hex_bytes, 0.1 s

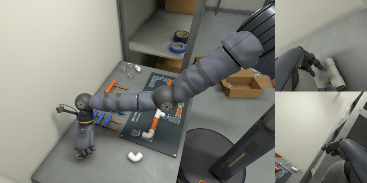R 465 549 736, -86 50 11, -50 -86 6, 96, tips 15 -12 123, 21 106 124, 4 106 125, -13 107 122, -28 104 102. L -233 674 287, 0 100 0, 6 0 100, 24, tips 15 -20 124, 15 -74 126, 6 -43 74, -10 -40 66, -21 -39 60. Camera 700, -1 73 68, 100 1 0

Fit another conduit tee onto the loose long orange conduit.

800800800800800800000800800800800800800800800800800800800800800800800801818800800800C0F800800800800800800800800800800800800800800800
